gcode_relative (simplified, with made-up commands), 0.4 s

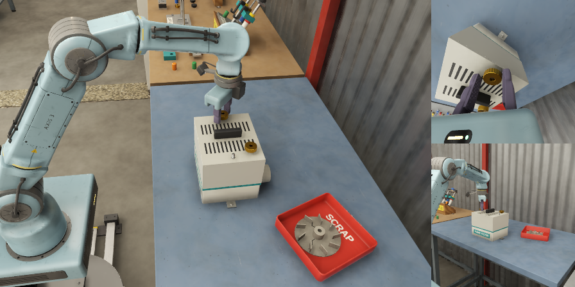R 591 129 165, 0 1 -100, 65 76 0, 39. Base. Camera 437 -581 715, 13 72 -68, 99 -15 3

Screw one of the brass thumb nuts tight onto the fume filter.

G91 G1 X-14.1 Y3.0 Z-0.2 A0.0 B-0.2 C47.0 S39.1
